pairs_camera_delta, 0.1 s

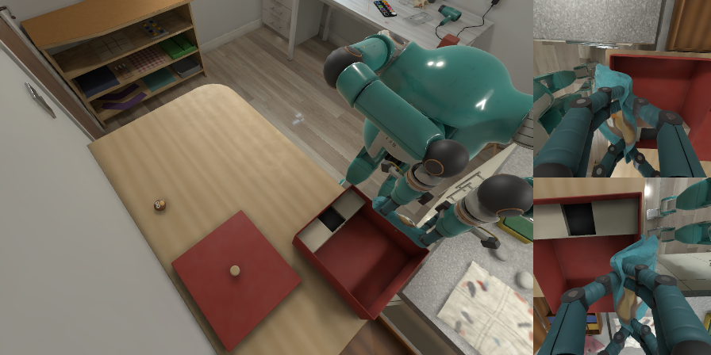R 328 79 667, -3 49 87, 76 -56 34, 2, tips 0 -12 145, 12 7 147, -12 7 147. L 408 145 629, -1 49 87, -76 56 -32, 0, tips 0 12 145, 12 -4 147, -12 -5 146. Base. Camera 799, 1 -49 -87

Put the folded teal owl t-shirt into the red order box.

R: position x=-6 y=+7 z=+1 rotation rx=-0.1 ry=+0.0 rz=+0.1 grip=-2 thumb thumb_x=+0 thumb_y=+25 thumb_z=-13 index index_x=+0 index_y=-19 index_z=-10 middle middle_x=+0 middle_y=-20 middle_z=-10 | L: position x=-6 y=+7 z=+1 rotation rx=-0.1 ry=+0.0 rz=+0.0 thumb thumb_x=+0 thumb_y=-25 thumb_z=-14 index index_x=+0 index_y=+20 index_z=-11 middle middle_x=+0 middle_y=+20 middle_z=-11 | base forward=+0 left=+0 turn_left=+0.0
